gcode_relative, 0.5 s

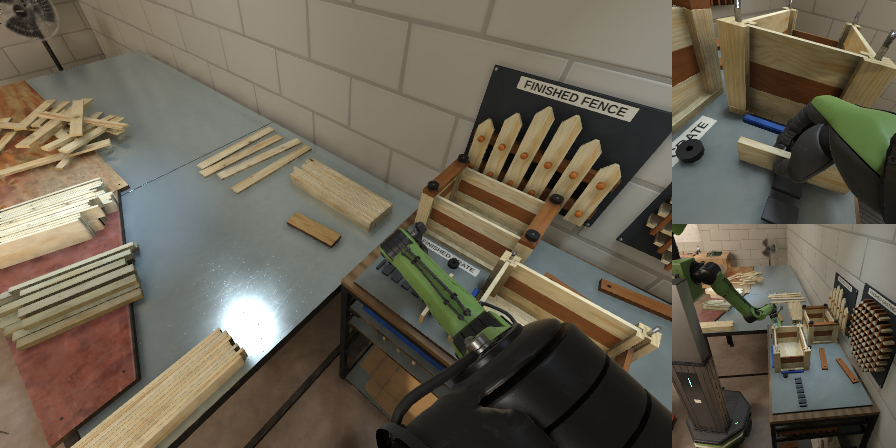R 322 -532 894, 8 -37 -93, -98 -22 0, 5, tips 15 36 124, 24 55 125, 6 56 125, -10 41 58. Base. Head -35 47. Camera 115 -46 1632, 56 -39 -73, -58 -82 0

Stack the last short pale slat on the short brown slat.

G91 G1 X2.8 Y-1.7 Z35.8 A-2.6 B-0.5 C2.4 S0.0
M100 (ring) 0.0 0.8 -1.5
